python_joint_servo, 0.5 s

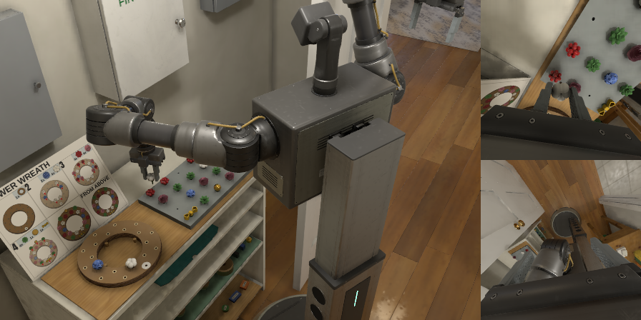R joints 158 -14 34 119 76 93 -161, 30 -372 1486, 2 11 -99, -100 -7 -3, 110. L joints 94 44 -113 97 -69 0 95, 521 351 963, 0 0 -100, -73 -68 0, 33. Torso joints 840. Base. Camera -735 764 2031, 67 -42 -62, -55 -83 -3
right.servo_j([2.762, -0.248, 0.593, 2.085, 1.328, 1.630, -2.815])
right.gripper.move(0.110)
left.servo_j([1.633, 0.768, -1.976, 1.689, -1.206, 0.000, 1.659])
left.gripper.move(0.033)
torso.move(0.840)
base.move(0.000, 0.000, 0.000)

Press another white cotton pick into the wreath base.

right.servo_j([2.765, -0.248, 0.594, 2.083, 1.332, 1.631, -2.811])
left.servo_j([1.677, 1.059, -2.032, 1.765, -1.202, -0.021, 1.438])
left.gripper.move(0.000)
